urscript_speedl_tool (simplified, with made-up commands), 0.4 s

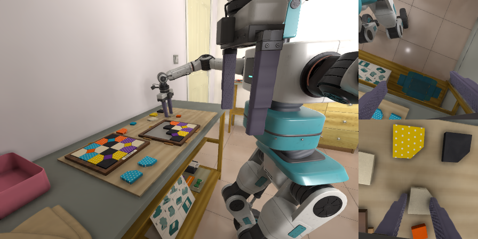R -87 352 1084, 9 99 14, 52 -17 84, 46. L 110 99 294, 0 100 0, 3 0 -100, 128. Base. Camera 1180, -1 34 94, 100 4 0

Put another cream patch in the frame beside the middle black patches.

right: speedl(in_tool([0.001, -0.001, 0.004, 0.00, 0.01, 0.00]), a=5)
right: rq_move(229)
left: speedl(in_tool([0.000, 0.000, 0.000, 0.00, 0.00, 0.00]), a=5)
left: rq_move(0)
set_base([0.000, 0.000, 0.000])
